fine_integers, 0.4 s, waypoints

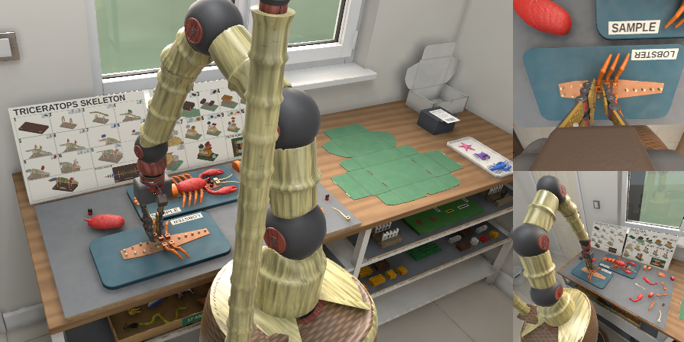R 486 33 71, 0 0 -100, -24 -97 0, 12. Base. Camera -407 604 1000, 56 -61 -56, -69 -72 9
48631,3279,7098,-31177,3849,-41,1218,0,0,0

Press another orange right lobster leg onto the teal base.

48653,3319,6273,-31180,3846,-20,1,20,8,0
